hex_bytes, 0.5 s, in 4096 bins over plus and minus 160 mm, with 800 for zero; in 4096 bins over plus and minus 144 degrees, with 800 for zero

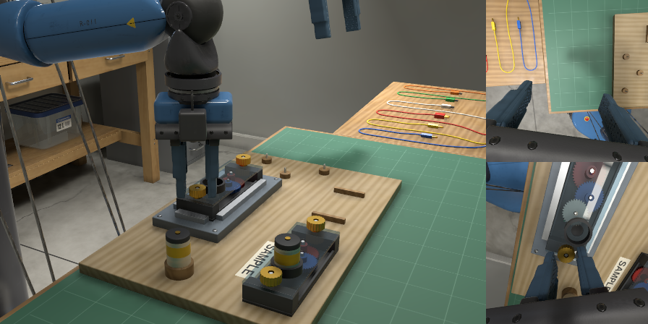R -60 295 659, 0 100 0, 100 0 3, 29. L 178 140 1036, 18 98 -12, -66 3 -75, 94. Base. Camera 370, 0 37 93, 100 0 0

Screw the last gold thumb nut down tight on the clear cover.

800800800800800800DE2800800800800800800000800800800
